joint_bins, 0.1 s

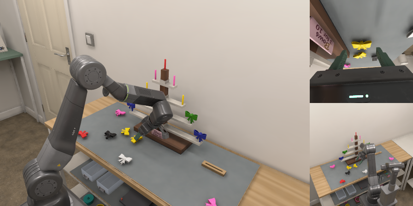R joints 16 37 77 35 78 63, 543 -64 77, 2 58 -82, -100 1 -2, 76. Torso joints 336. Base. Camera -161 -703 773, 69 55 -48, 63 -78 2

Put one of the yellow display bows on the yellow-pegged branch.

128 129 130 130 125 127 175 128 128 128 128
